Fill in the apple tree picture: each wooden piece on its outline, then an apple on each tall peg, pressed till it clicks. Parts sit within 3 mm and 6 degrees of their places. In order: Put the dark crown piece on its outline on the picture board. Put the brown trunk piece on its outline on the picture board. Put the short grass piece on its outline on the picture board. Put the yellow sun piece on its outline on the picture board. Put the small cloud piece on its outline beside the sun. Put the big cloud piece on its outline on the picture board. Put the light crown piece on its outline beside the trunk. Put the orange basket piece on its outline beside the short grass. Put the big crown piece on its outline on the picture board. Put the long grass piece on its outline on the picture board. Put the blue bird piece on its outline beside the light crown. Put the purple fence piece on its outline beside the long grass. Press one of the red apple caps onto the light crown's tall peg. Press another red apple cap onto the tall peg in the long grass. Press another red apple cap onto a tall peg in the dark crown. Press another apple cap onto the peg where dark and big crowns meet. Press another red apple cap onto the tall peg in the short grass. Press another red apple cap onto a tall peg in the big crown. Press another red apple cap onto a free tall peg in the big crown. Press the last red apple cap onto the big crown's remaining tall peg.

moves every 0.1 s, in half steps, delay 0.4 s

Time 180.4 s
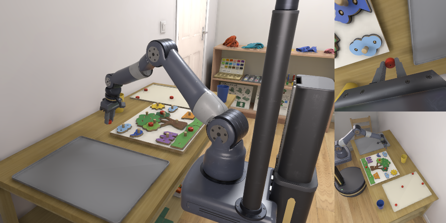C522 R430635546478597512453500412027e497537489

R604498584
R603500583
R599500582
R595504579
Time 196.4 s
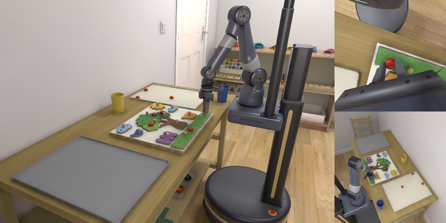C522 R560642595499600500516500401028e598508604

R497508503
R499510502
R502510501
R502510501
R502510501
R502510501
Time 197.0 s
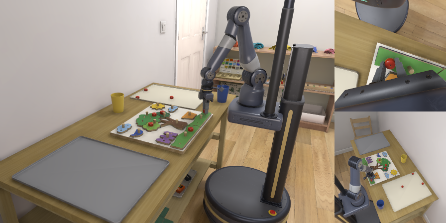C522 R560643595500600500516500401028e597509604

R502510501
hold
R502506501500500500500
hold
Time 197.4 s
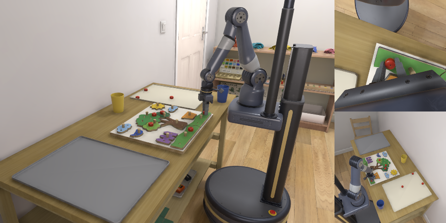C522 R560646595500600500516500401028e594510603

hold
R502502501
R502500501500500500510
R502500501500500500506
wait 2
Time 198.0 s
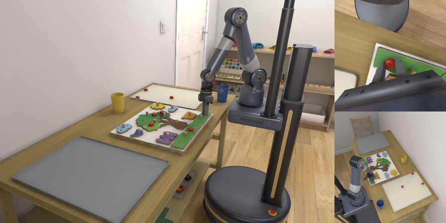C522 R560646595499600500516500401028e594510603

R502498501
R502492501
R500482503
R495466506500496500500
R484454513501490498504
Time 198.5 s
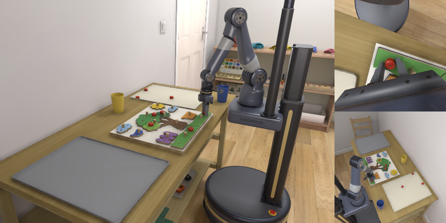C522 R560646595499600500516500401034e594510603

R461458533501474496500
R435468553502458491500
R412484571503446490500
R402496578506438489500
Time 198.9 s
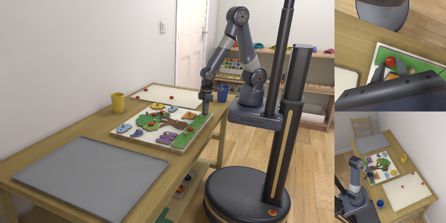C522 R560642596499600500517500401034e597508604

R398500582506436489500
R397500584508434491500
R398500582511434493500
R396500581512434494500
